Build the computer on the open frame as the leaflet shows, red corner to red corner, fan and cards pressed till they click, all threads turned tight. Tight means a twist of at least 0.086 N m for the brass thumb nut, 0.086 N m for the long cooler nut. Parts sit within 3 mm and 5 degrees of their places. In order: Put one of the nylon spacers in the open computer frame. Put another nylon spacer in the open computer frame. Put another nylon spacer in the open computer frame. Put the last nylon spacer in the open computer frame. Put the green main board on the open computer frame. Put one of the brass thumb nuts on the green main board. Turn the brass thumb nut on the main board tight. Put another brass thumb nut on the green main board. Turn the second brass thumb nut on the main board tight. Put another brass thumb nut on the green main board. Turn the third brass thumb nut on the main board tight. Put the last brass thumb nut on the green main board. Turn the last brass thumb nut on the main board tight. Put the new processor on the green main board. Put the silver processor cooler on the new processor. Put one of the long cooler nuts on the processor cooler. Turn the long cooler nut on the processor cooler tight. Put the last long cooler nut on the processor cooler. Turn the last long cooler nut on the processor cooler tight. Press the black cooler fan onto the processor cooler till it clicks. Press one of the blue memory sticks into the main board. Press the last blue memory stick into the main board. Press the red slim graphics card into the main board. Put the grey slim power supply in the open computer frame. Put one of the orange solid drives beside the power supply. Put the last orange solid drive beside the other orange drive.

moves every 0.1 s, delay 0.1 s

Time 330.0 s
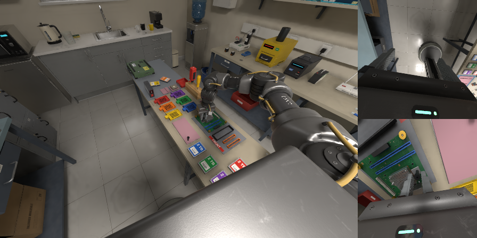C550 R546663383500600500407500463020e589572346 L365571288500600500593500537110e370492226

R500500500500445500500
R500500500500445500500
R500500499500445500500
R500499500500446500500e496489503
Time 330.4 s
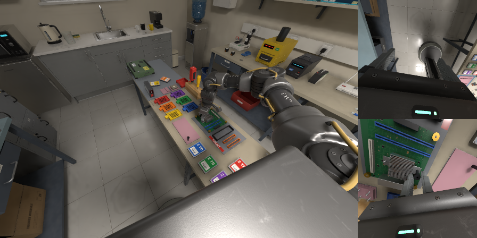C550 R546663383500600500463500407020e588568347 L365571288500600500593500537110e370492226

R500499500500446500500
R500500500500446500500
R500501499500446500500
R500500500500446500500e496490502
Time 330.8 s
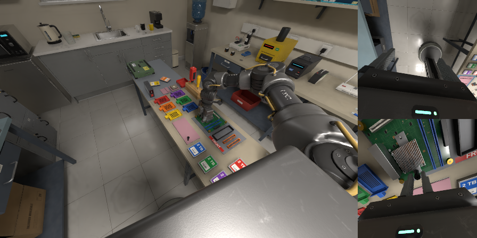C550 R546663383500600500541499409020e587564348 L365571288500600500593500537110e370492226

R500499500500445500500
R500499500500445500500
R500500500500445500500e494488502
R500500500500446500500
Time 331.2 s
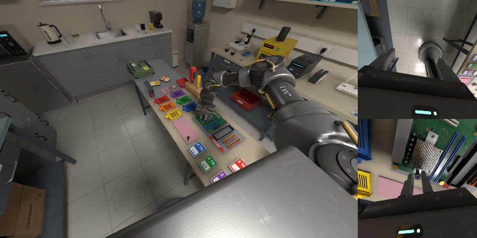C550 R546663383501600500594499467020e585560349 L365571288500600500593500537110e370492226

R500499500500446500500e498494500
R501500500500446500500
R501500500500446501500e502501501
R500499500500446501500
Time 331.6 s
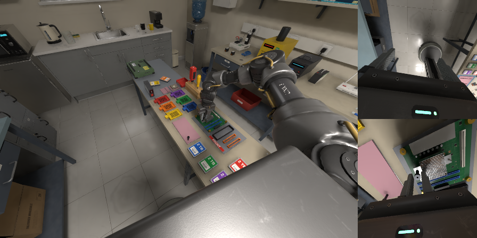C550 R546662383501600500589499546020e583556350 L365570288500600500593500537110e370492226

R501500500500446500500e500501501
R499500500500445500500
R500501499500446500500e501502500
R500499500500446500500e502503500
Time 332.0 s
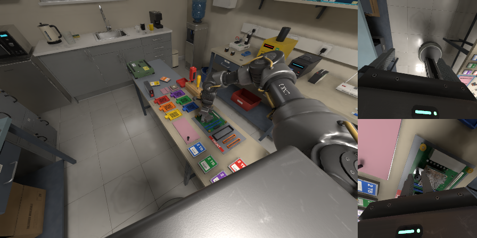C550 R546663383500600500528500596020e583557350 L365571288500600500593500537110e370492226

R501500500500446500500
R500500501500445500500
R500499500500452500489
R499499499500491500500
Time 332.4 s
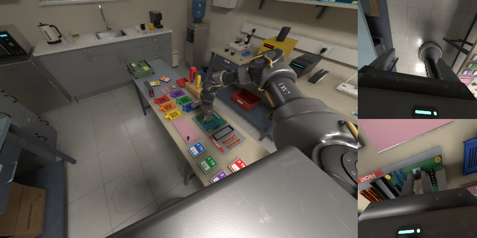C550 R546663383500600500452500588020e582555350 L365571288500600500593500537110e370492226

R500500500500532500500
R500501500500553500500
R500501500500557500500
R500501500500557500494
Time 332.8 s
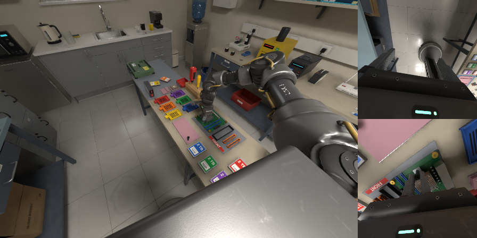C550 R546663383500600500494500600015e584557350 L365571288500600500593500537110e370492226

R500501500500556500500
R500500500500556500500
R500500500500557500500
R500500500501557500500
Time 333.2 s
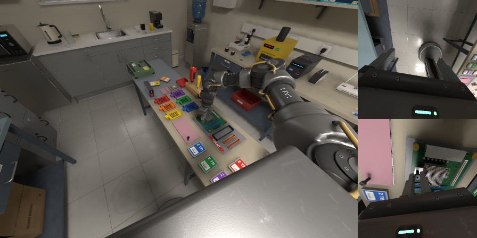C550 R546663383500600500570500572015e586562349 L365571288500600500593500537110e370492226

R500500500501557500500
R500500500500556500500
R500500499500556500500
R500500499500556500500e501507499
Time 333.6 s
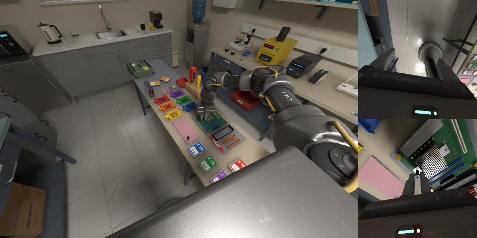C550 R546663383500600500600500497015e588567348 L365571288500600500593500537110e370492226

R500500499500557500500
R500500499500556500500
R499500500500557500500
R499500500500556500500e500503499
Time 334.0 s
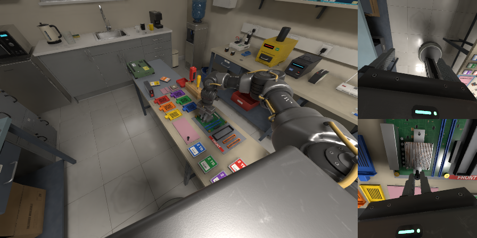C550 R546663383500600500564500423015e588570347 L365571288500600500593500537110e370492226

R499500500500556500500e501499499
R499500500500557500500
R499500500500556500500e500500500
R499500500500556500500
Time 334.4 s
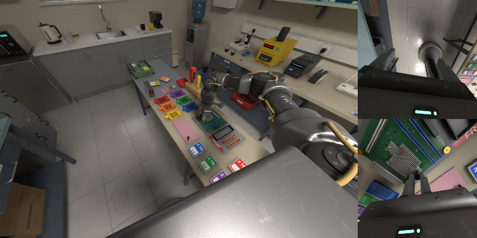C550 R546663383500600500486500401015e589572346 L365571288500600500593500537110e370492226

R499500500500555500500e500499500
R499500500500556500500
R499500500500556500500e500500500
R500500500500556500500e501498500
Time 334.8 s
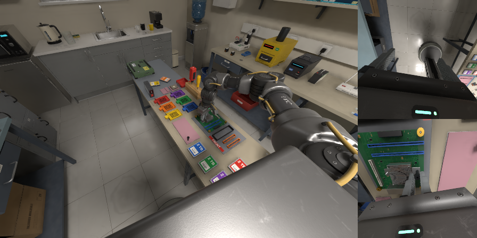C550 R546663383500600500418500443015e589572346 L365571288500600500593500537110e370492226

R500500500501557500500
R500500500500556500500
R500500500500552500500
R500500500500534500500
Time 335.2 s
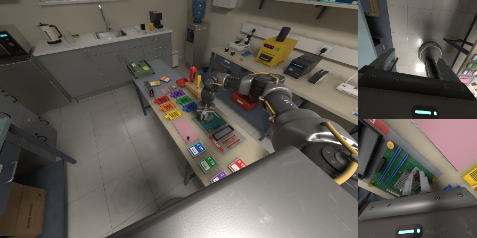C550 R546663382500600500402500522015e589573346 L365571288500600500593500537110e370492226

Re500498500
hold
hold
R500500500500477500510
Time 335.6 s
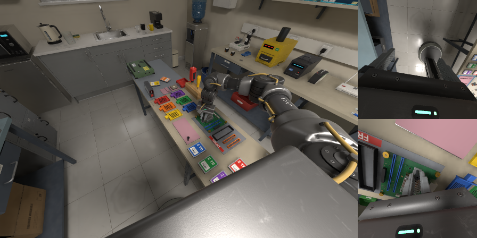C550 R546663383500600500409500541015e589574346 L365571288500600500593500537110e370492226

R500501500500454500506
R500501500500445500500
R500500501500444500500
R500499501500444500500e499489502
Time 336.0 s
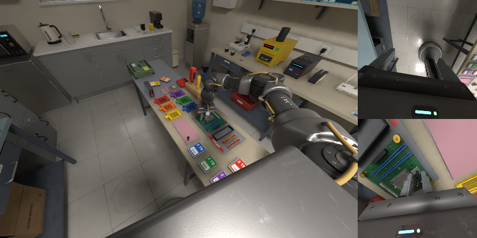C550 R546663383500600500402500479021e589573346 L365571288500600500593500537110e370492226

R500500500500443500500
R500500499500443500500
R500500499500445500500
R500500500500444500500e496489503
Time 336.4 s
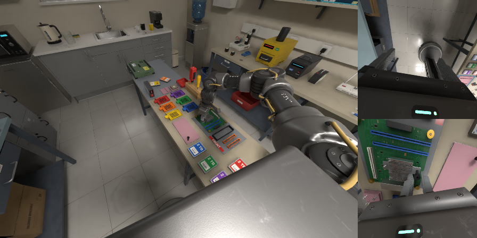C550 R546663383500600500450500413021e588569347 L365571288500600500593500537110e370492226

R500499500500444500500
R500499500500443500500
R500500500500444500500
R500500500500444500500e496490502
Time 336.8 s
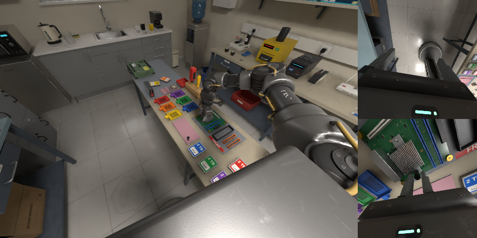C550 R546663383500600500531500405021e587565348 L365571288500600500593500537110e370492226

R500500500500444500500
R500499500500444500500
R500499500500444500500e494488503
R500500500500443500500
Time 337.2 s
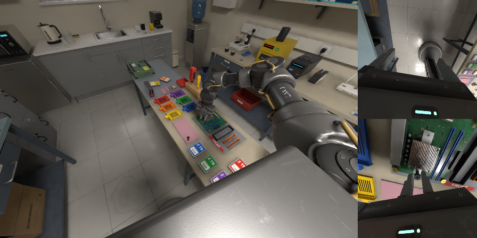C550 R546663383500600500591500458021e585561349 L365571288500600500593500537110e370492226

R500500500500444500500
R500500500500445500500e498497501
R500499500500445500500e502503500
R501500499500444500500
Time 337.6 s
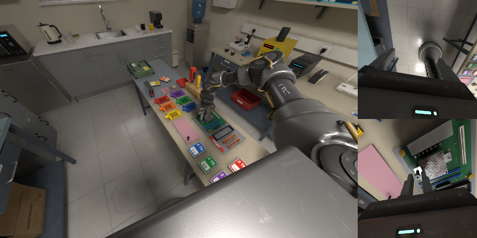C550 R546663383501600500592499539021e583557350 L365571288500600500593500537110e370492226

R500500500500444501500e501500501
R499500501500444500500
R500500500500444500500e500500500
R500499500500444500500e503503499
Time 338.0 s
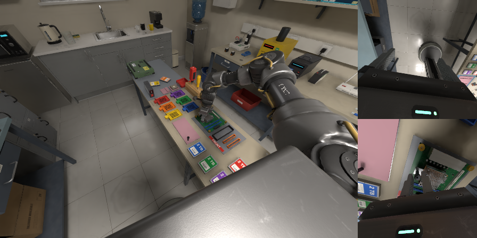C550 R546663383500600500533499594021e583557350 L365571288500600500593500537110e370492226

R501500499500443500500
R500500500500443500500
R500500500500452500489
R500500499500490500500
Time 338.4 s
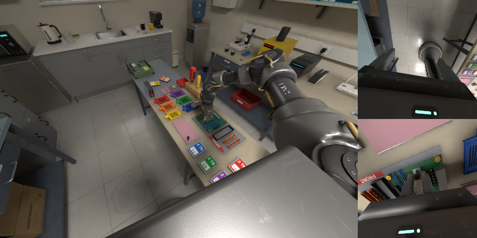C550 R546663383500600500454500589021e583555350 L365571288500600500593500537110e370492226

R500499500500531500500
R500500500500552500500
R500500500500556500500
R500500500500557500494
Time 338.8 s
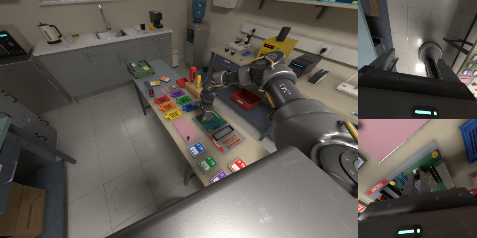C550 R546663382500600500495500600015e584557349 L365571288500600500593500537110e370492226

R500500500500557500500
R500500500500556500500
R500500500500556500500
R500500500500556500500
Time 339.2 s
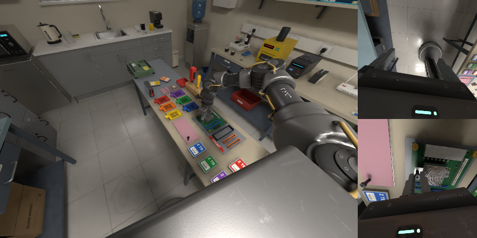C550 R546663383501600500571500570015e586562349 L365571288500600500593500537110e370492226

R500500500500556500500
R500500500501556500500
R500500500501556500500e503507498
R500500500500556500500
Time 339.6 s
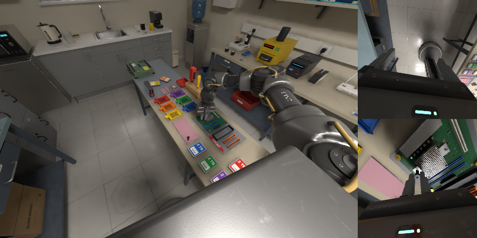C550 R546663383500600500600500495015e588567348 L365571288500600500593500537110e370492226

R500500500500556500500
R500500500500556500500
R500500500500556500500
R500500500500556500500e501504499
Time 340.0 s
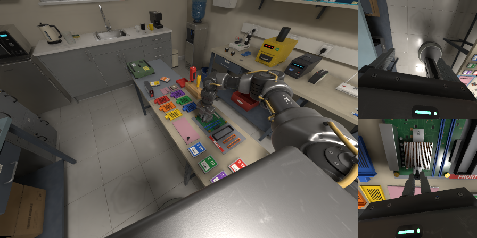C550 R546663383500600500563500422015e588571347 L365571288500600500593500537110e370492226

R500499500500556500500e499499501
R500499500500556500500
R500499500500556500500e499499501
R500499500500556500500
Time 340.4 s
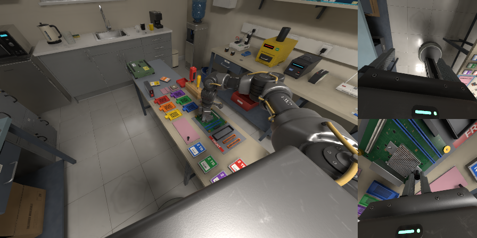C550 R546663383500600500485500401015e589572346 L365571288500600500593500537110e370492226

R500499500500556500500e501498500
R500499500500556500500
R500499500500557500500e499500501
R500499500500556500500e499498501
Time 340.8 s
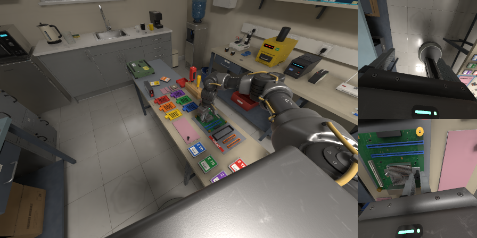C550 R546663383500600500417500444015e589572346 L365571288500600500593500537110e370492226

R500499500500556500500
R500499500500556500500
R500499500500553500500e501505499
R500499500500533500500
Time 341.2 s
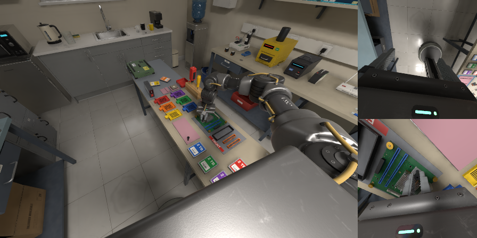C550 R546663382500600500403500523015e589574346 L365571288500600500593500537110e370492226

R500499500500512500500
hold
hold
R500500500500477500510
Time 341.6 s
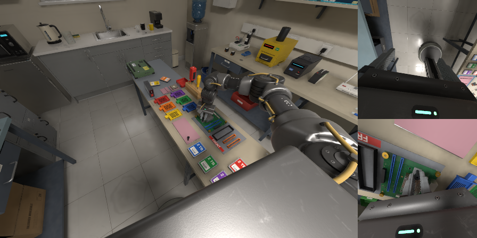C550 R546663383500600500409500542015e589574346 L365571288500600500593500537110e370492226

R500500500500454500506
R500500500500444500500
R500500500500444500500
R500500499500444500500e499488502
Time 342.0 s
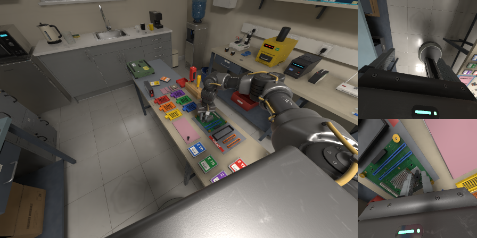C550 R546663383500600500402500479021e589572346 L365571288500600500593500537110e370492226

R500499500500444500500
R500499500500443500500
R500500500500444500500
R499500500500445500500
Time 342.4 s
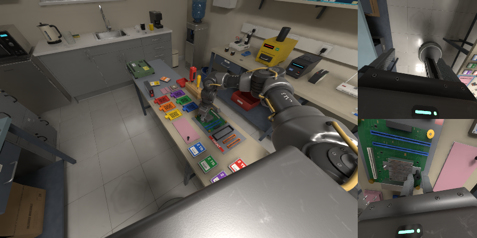C550 R546663383500600500450500414021e588568347 L365571288500600500593500537110e370492226

R500500500500444500500e498489501
R500500499500443500500
R500499499500444500500
R500500500500444500500
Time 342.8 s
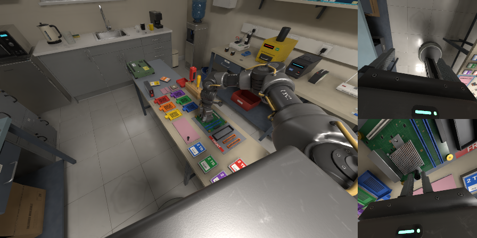C550 R546663382500600500530499405021e587564348 L365571288500600500593500537110e370492226

R500500500500444500500e495488502
R500500500500443500500
R500499500500444500500
R500500500500445500500
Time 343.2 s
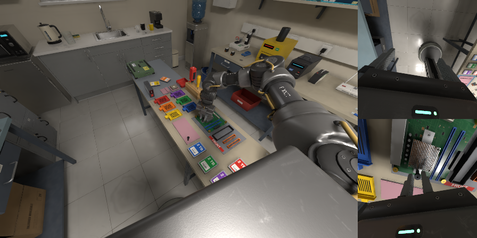C550 R546663383501600500591499458021e585560349 L365571288500600500593500537110e370492226

R501500500500443500500
R500500500500444500500e498496501
R500500500500444500500e500500500
R500499500500444500500
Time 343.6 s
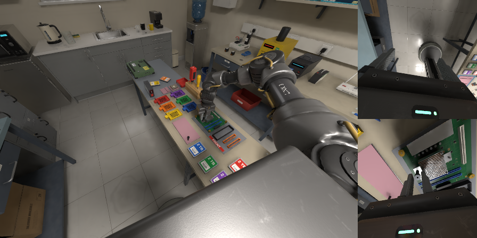C550 R546662383501600500592499539021e583556350 L365570288500600500593500537110e370492226

R500499500500445501500e502500500
R500501499500444500500e503503498
R501500500500444500500e501501500
R500499501500443500500e501502500
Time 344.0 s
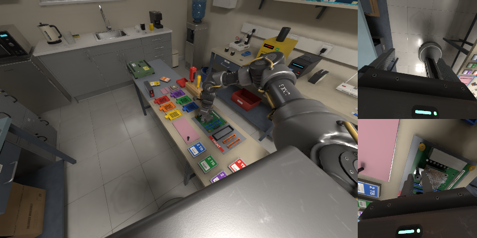C550 R546663382500600500533500594021e584557350 L365571288500600500593500537110e370492226

R500500500500444500500
R500500500500444500500
R500499500500452500489
R500500499500490500500
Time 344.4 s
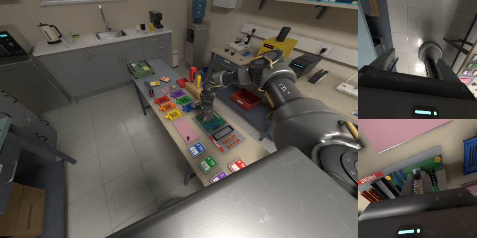C550 R546663383500600501453500588021e583556350 L365571288500600500593500537110e370492226

R500500499500532500500
R500500500500553500500
R500500500500557500500
R500500500500556500494
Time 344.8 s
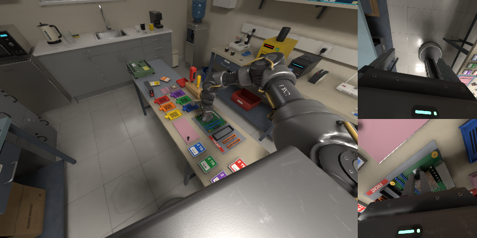C550 R546663382500600500496500600015e584558349 L365571288500600500593500537110e370492226

R500500500500556500500
R500500500500557500500
R500500500500557500500e503507498
R500500500500556500500
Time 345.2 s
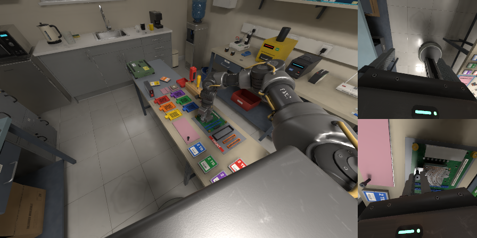C550 R546663383501600500571500570015e586563349 L365571288500600500593500537110e370492226

R500500500500556500500
R500500500501556500500
R500500500501556500500
R500500500500555500500
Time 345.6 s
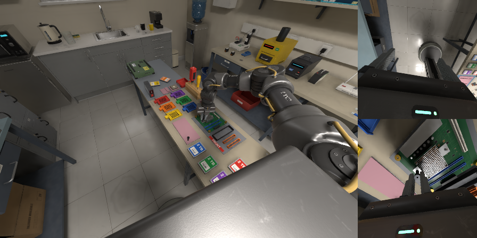C550 R546663383500600500600500494015e587567348 L365571288500600500593500537110e370492226

R500500500500556500500
R500500500500556500500
R500500500500556500500e501505499
R499500500500556500500
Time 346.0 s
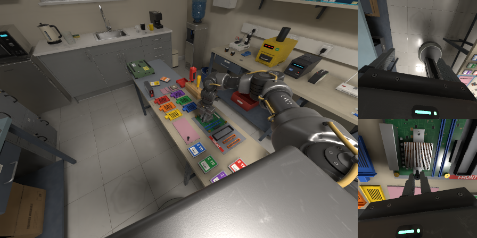C550 R546663383500600500563500423015e588571347 L365571288500600500593500537110e370492226

R499500500500556500500e501502499
R499500500500556500500
R499500500500557500500e500499500
R499500500500556500500
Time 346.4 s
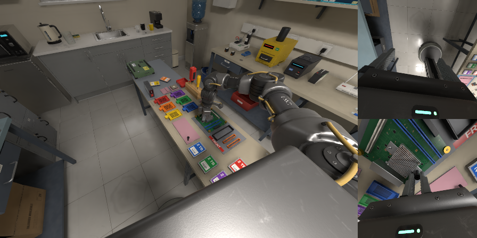C550 R546663383500600500485500401015e588572346 L365571288500600500593500537110e370492226

R500500500500556500500e502500499
R500500500500556500500e501498500
R500500500500556500500
R500500500500556500500e499499501
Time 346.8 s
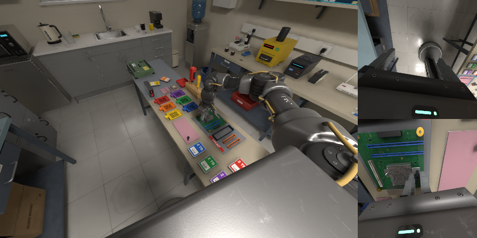C550 R546663383500600500417500444015e589572346 L365571288500600500593500537110e370492226

R500500500500557500500
R500500500500557500500
R500500500500553500500
R500500500500533500500
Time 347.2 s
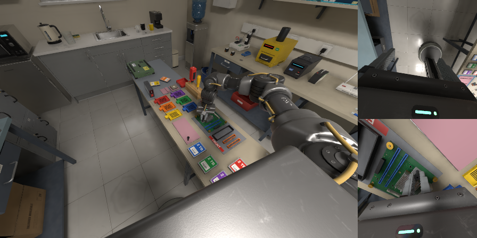C550 R546663382500600500403500524015e589574346 L365571288500600500593500537110e370492226

R500499500500512500500
hold
hold
hold
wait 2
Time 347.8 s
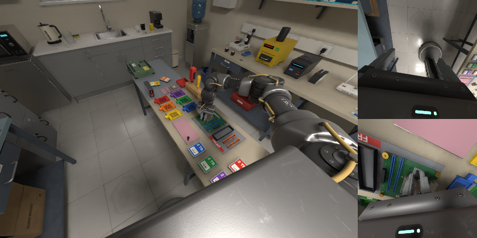C550 R546663382500600500409500542015e589575345 L365571288500600500593500537110e370492226

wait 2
R500499500500477500510e499492502
R500499500500454500506
R500499500500444500500
R500500500500443500500
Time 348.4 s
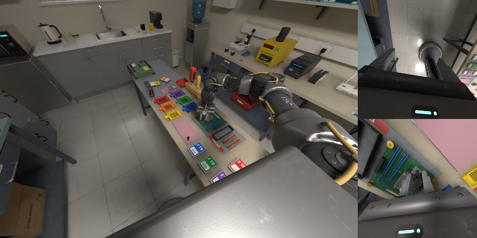C550 R546663383500600500400500500025e589573346 L365571288500600500593500537110e370492226

R500500500500444500500
R500500500500443500500e497490503
R500500499500444500500
R500500499500445500500
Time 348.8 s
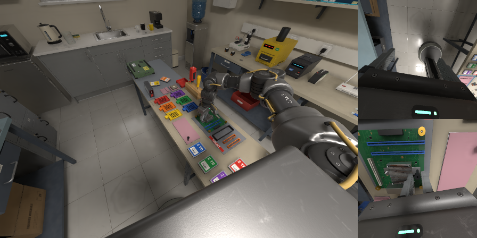C550 R546663383500600500433500426021e588569347 L365571288500600500593500537110e370492226

R500500500500444500500
R500500500500444500500e495488503
R500500500500444500500
R500499500500443500500
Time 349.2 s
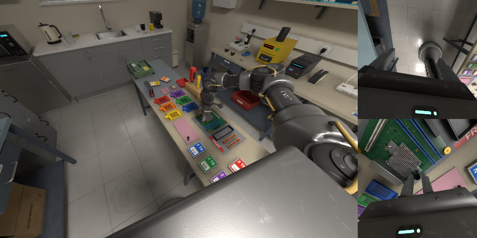C550 R546664383500600499509499400021e587566348 L365571288500600500593500537110e370493226

R500500500500444500500
R500500500500445500500
R500500500500444500500e495489502
R500499499500443500500
